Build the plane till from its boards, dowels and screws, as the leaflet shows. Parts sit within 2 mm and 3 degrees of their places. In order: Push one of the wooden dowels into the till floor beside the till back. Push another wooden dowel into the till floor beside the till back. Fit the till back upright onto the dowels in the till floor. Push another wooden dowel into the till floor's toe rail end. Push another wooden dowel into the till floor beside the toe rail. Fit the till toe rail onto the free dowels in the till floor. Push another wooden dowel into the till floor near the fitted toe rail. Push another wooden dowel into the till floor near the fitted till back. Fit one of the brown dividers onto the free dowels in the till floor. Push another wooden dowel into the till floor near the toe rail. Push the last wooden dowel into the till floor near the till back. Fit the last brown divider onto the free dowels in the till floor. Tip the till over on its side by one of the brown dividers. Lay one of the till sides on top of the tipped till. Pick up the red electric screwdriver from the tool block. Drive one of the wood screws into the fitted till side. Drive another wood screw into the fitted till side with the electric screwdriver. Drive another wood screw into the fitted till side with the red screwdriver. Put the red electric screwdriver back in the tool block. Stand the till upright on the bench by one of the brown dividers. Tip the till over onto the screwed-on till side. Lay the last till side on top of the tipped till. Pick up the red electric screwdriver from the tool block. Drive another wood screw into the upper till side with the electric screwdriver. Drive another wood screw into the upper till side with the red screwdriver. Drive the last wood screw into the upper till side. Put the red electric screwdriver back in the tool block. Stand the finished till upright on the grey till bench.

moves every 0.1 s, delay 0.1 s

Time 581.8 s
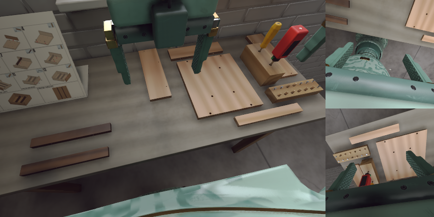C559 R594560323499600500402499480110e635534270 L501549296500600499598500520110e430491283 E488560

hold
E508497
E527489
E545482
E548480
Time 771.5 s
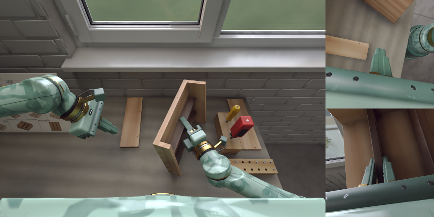C555 R521628327460514590517598492014e602603238 L462612307549587500501499400000e374553270 E500555

R517502497506503511500
R510503497504501507500
R504504498
R500503499502500502500
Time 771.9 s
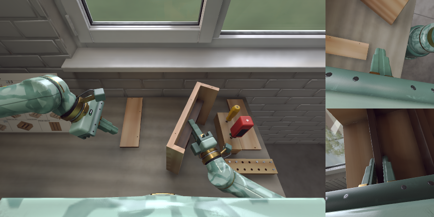C555 R528630326462501592501600499014e603603233 L462612307549587500501499400000e373553270 E500555

R500504500
hold
hold
hold
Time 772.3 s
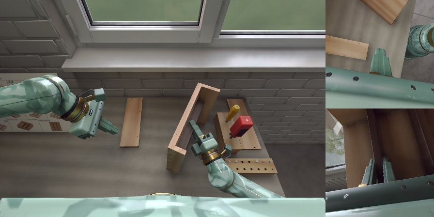C555 R528631326461499592499600500014e603603234 L462612307549587500501499400000e373553270 E500555

R499502500 L499505505498495501540
R500501500 L499511510496490503540
R500499500 L499520517495484505540
R501499499500500500524 L499526522494478507540
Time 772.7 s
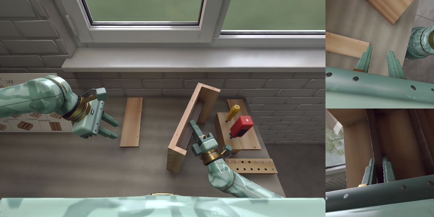C555 R528631326461499592499600500014e603603234 L462614309548588501508497400040e374554271 E500555

R502499495 L499529525493474508540
R505501488 L499530526494473508526
R509501478 L499530526495473507500
R512501471 L499530526496473507500
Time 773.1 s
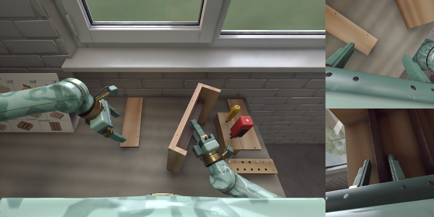C555 R529630323462499592499600500038e605602232 L462626319537593507542490410106e381559278 E500555

R511500473 L499530525497473506500
R508500480 L499530526498472506500
R504500489 L498531526498471506500
L498530526499472505500
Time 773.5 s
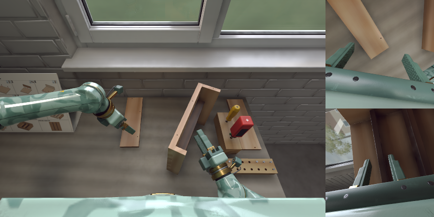C555 R534630313461500592499600500038e610598226 L461640330524596513575491434106e389566285 E500555

L498530526501472504500
L498530526501472504500
L498529525502472504500
L499527524503474503500
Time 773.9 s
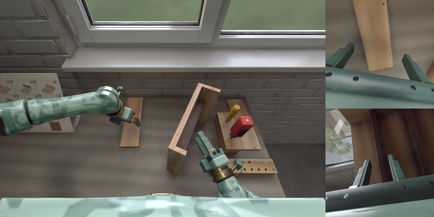C555 R534630312462499592499600500038e610598226 L461653341510598519595496470106e400573289 E500555

L499521519503479502500
L499514513502486502500
L499506507502493501500
L500502502
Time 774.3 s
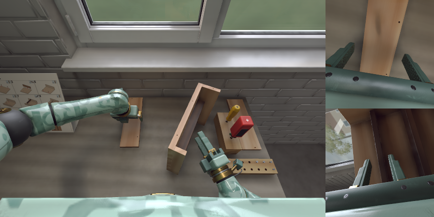C555 R534630312462499592499600500038e610598226 L460662349499597524600500502106e411579292 E500555

hold
L500500499500500500500
hold
L500499500
R500500499
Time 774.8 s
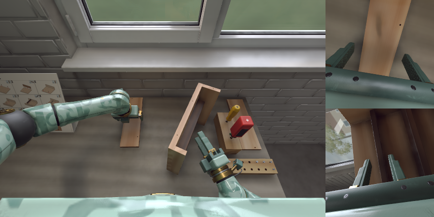C555 R534630312461499592499600500038e610598226 L460663349499597524600500503106e411580292 E500555

R500501499
hold
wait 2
L500504500
L500510500
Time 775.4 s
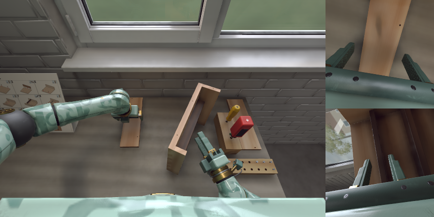C555 R534631312461499592499600500038e610598226 L460663349499597524600500503106e411579292 E500555

L501517499
L502520500
L501519500
L501516500
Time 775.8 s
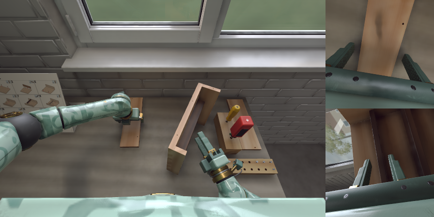C555 R534631312462499592499600500038e610598226 L460669349499597524600500503106e414582291 E500555

L500511500
L500507499
hold
L500501500
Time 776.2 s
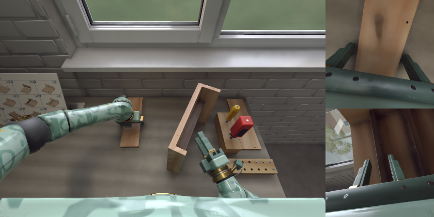C555 R534631312462499592499600500038e610598226 L460674349499597524600500503106e417585290 E500555

hold
L500500500500500500460
L500499500500500500460
L500499500500500500460
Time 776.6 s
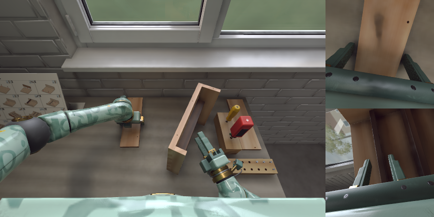C555 R534631312461499592499600500038e610598226 L460675349499597524600500503097e417585290 E500555

L500499500500500500490
L500499500500500500490
L500499500500500500490
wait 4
L500499499
R502499500500500500540
R510495501500500500540 L500496499
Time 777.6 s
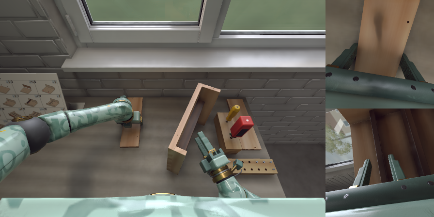C555 R534631312461499592499600500038e610598226 L460675349499597524600500503089e417585290 E500555

R519490504500500501540 L500491500501500500500
R529479510501500501535 L500483500e490490504
R535468517 L500476499
R528458524500499500500 L498468496
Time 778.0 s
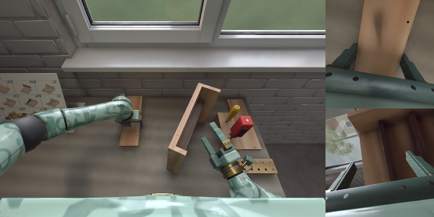C555 R544625315462499592499600501110e616593227 L460670349499597525600500503089e415583291 E500555

R515451528499497499500 L496463491
R495448528498492499500 L493457484
R478449524497487499500 L493454477
R467450519496482498500e512479540 L498447475500500498500
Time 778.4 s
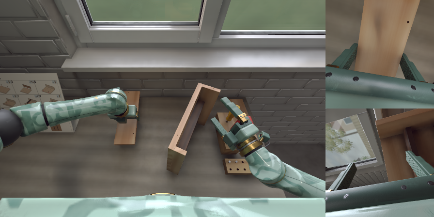C555 R545602328452502587500600498110e627580236 L458651343499597526600500503089e402575290 E500555

R462452514496479498500e511473549 L504444476501500496500
R459455510496478498500e507471551 L508445478502499490500
R458459506495478498500e501471550 L511448480503498485500
R455464500495478497500e496469551 L512452482503497480500
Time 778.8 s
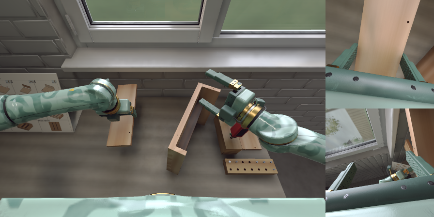C555 R530584332430508571503600493110e629571251 L460631334508596528599490504089e393568287 E500555

R452468494495478497500e491466553 L513455484503497477500
R447475489495477497500e485465555 L514455485503497474500
R443484482495477497500e476466555 L514453485503497472500
R447492480495480498500e473471548 L514452484503497471500
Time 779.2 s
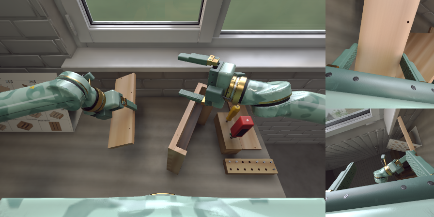C555 R509572329411514544510599488110e626558273 L466612328538586533590458507089e382562278 E500555

R460499482496486498500 L513452484502498470500
R476502488498492498500 L513452484500499470500
R490502494 L513453485499499470500
R498501498500499500500 L513456486499500470500
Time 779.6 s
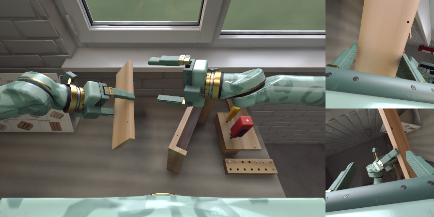C555 R494571323405518527515598487110e617551288 L471593321569563536565424509089e372556265 E500555

L513460487499501470500
L511466490498502470500
L510473495497502472500e501520487
L511480500497503474500
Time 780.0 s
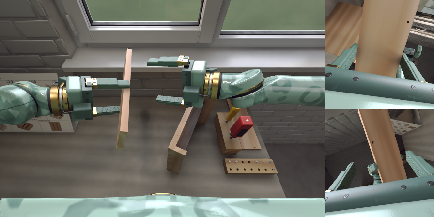C555 R494571323405518526515598487110e616551289 L476578316590529532527404510089e368554257 E500555

L513486501497505473500
R500499500 L512490504498504475500e528564487
L509495505498503480500e530556487
L506498504498502487500e525539491
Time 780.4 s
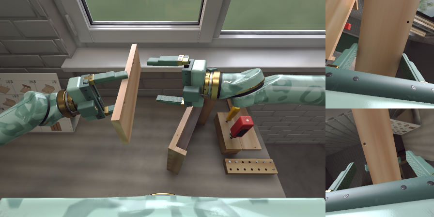C555 R494571323405518526515598487110e616550289 L481572317596495526491401513089e375575252 E500555

L503499502500501494500e513518496
L501500500500500498500
hold
hold
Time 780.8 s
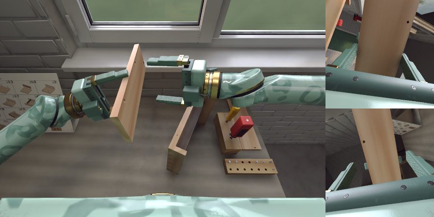C555 R494571323405518526515598487110e616550289 L482573318596487525483403515089e382585249 E500555

hold
hold
L501498499
hold
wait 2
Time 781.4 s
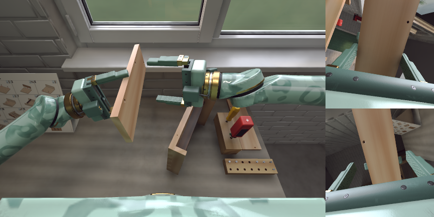C555 R494571323405518526515598487110e616550289 L482572318596487525483403515089e382585250 E500555

R495501501
R489502502
R482503504500499500500
R478503505
R477504505
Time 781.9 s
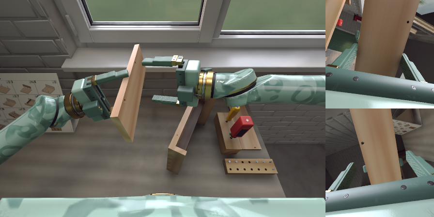C555 R490572324405518526515598487110e612552292 L482572318596488525483403515089e382585250 E500555

R480503505
R486502503
R492501502
R496501501
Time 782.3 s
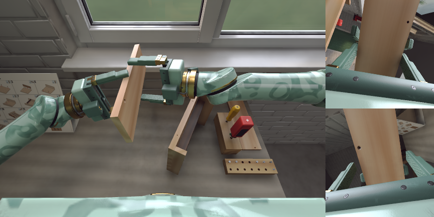C555 R481574326405518525515598487110e605555297 L482572318596487525483403515089e382585250 E500555

R499500500
hold
R500499499500500500460
R500499499500500500460
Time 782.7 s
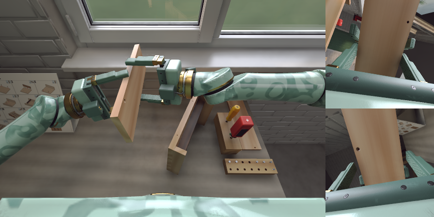C555 R480574326405518526515598487107e604555297 L482572318596487525483403515089e382585250 E500555

R500500499500499500460
R500499499500499500490
R500499499500500500490
R500499499500500500490
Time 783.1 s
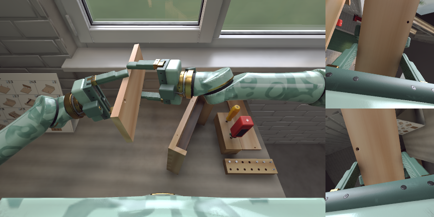C555 R480574326405518525515598487089e604555298 L482572318596487525483403515089e382585249 E500555

hold
hold
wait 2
L501500500500500500521
hold
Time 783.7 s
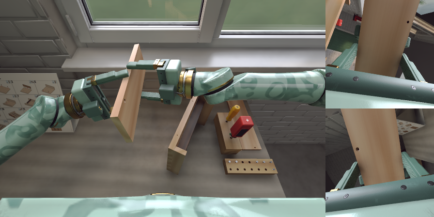C555 R480574326405519525516598487090e604555298 L482572318596487525483403515098e382585249 E500555

hold
L500499499
L498499498
L495500498
L488501496e499503488
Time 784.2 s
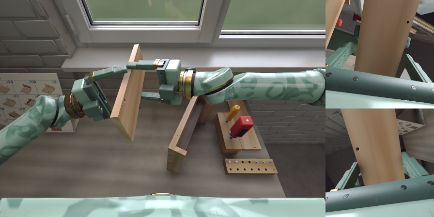C555 R480574326405519525516598487090e604555298 L482572318596487525483403515110e382585249 E500555

L478502494e500506478
R503499499499501498500 L474503493e501506475
R507499499499502494500 L477503494e502505479
R514500499499502488500 L486501495e503506486
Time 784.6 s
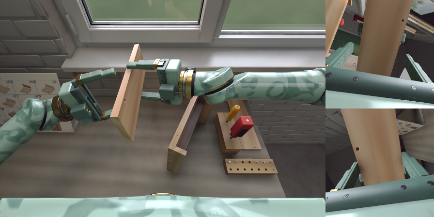C555 R481574326405520526517598486090e604554298 L474573316596487525483402515110e381586242 E500555

R524502499498504480500 L494500498e505506493
R531504499497505474500 Le505506497
R535505499496506471500
R537506499496506470500 Le504504499
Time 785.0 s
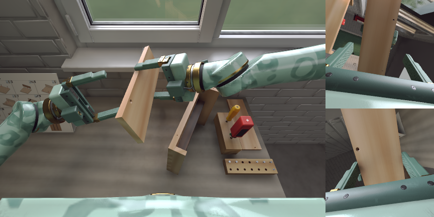C555 R489575326415544530540590482090e605530299 L470574315596487525483403515110e383589237 E500555

R539507499496506469500
R540510499496506469500e454420477
R541511500496506470500e456442479
R541512500495506470500e467466487
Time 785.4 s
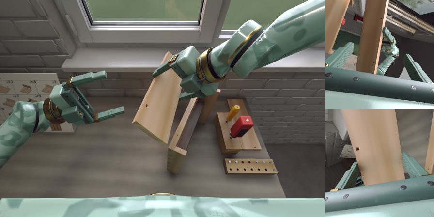C555 R506579326445577532573563473090e592493292 L470574315596487525483403515110e384590237 E500555

R540513499495505470500e480488498
R539516496494504470500e486502507
R537518496494504472500e486508512
R532522497495504476500e487515517
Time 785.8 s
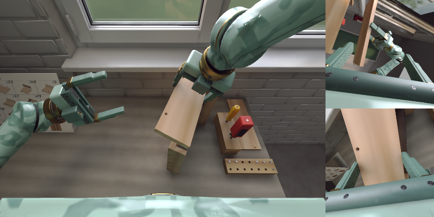C555 R522585326485594530589526464090e582485290 L470574315596487525483403515110e384590237 E500555

R521528498497502484500e492524521
R512531498498501491500e498531522 L500500499
R505530499e503533520
R501524499e505528515
